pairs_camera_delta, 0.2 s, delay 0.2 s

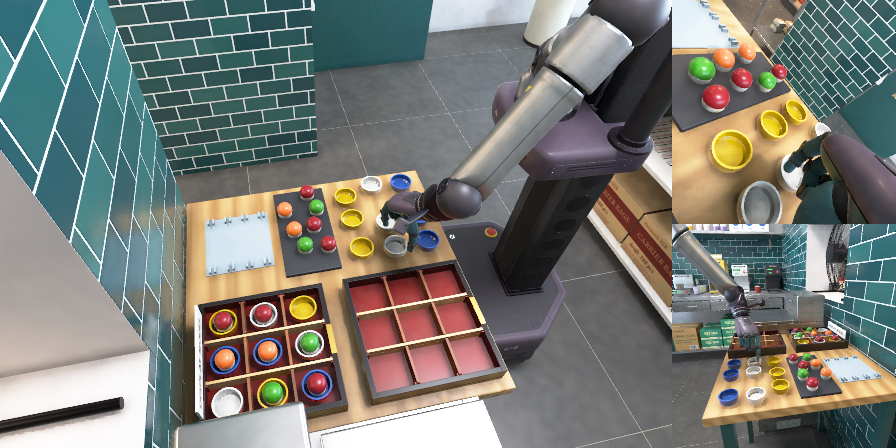R 136 21 988, 0 64 77, -56 -63 53, 47, tips 15 4 124, 15 89 125, 6 44 75, -10 40 66, -21 39 60. Base. Camera 831, 0 -64 -77

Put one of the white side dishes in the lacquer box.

position x=+0 y=+22 z=+24 rotation rx=-0.1 ry=+0.0 rz=+0.0 grip=-13 thumb thumb_x=+0 thumb_y=+12 thumb_z=+0 index index_x=+0 index_y=-12 index_z=+0 middle middle_x=+0 middle_y=+0 middle_z=+0 ring ring_x=+0 ring_y=+0 ring_z=+0 little little_x=+0 little_y=+0 little_z=+0 | base forward=+0 left=+0 turn_left=+0.0
